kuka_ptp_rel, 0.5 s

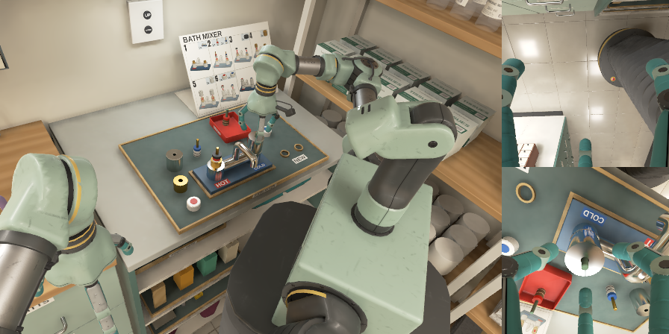R joints 112 80 -105 119 -121 115 124, 366 -416 151, 0 1 -100, 54 84 0, 71, tips 0 -43 147, 38 22 146, -38 22 146. L joints 116 53 -88 121 -110 126 -64, 379 247 271, 0 0 -100, 0 -100 0, 142, tips 0 82 147, 71 -41 147, -71 -41 147. Torso joints 372. Base. Camera 115 401 818, 21 -69 -69, -90 -42 14

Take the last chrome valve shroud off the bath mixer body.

R: PTP_REL {A1 -3.59, A2 0.35, A3 -0.49, A4 0.70, A5 -0.62, A6 -4.53, A7 2.62}
R: GRIP(54.3)
R: SET_thumb({thumb_x 0.0, thumb_y 8.0, thumb_z 0.0})
R: SET_index({index_x -6.0, index_y -2.8, index_z 0.0})
R: SET_middle({middle_x 5.9, middle_y -3.4, middle_z 0.1})
